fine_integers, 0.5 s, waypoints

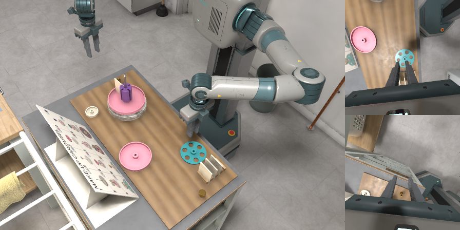R 627 -248 142, 0 0 -100, -96 -26 0, 40. L 551 392 160, 0 0 -100, -100 -3 0, 20. Base. Camera 1101 863 1175, -42 -45 -79, -78 62 6
62684,-24840,14154,24946,-19026,14,4012,55135,39233,15992,22518,-21889,79,1985,0,0,0

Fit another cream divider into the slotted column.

62683,-24802,14151,24948,-19028,13,4012,52508,52305,12248,22280,-22098,19,1985,0,0,-2
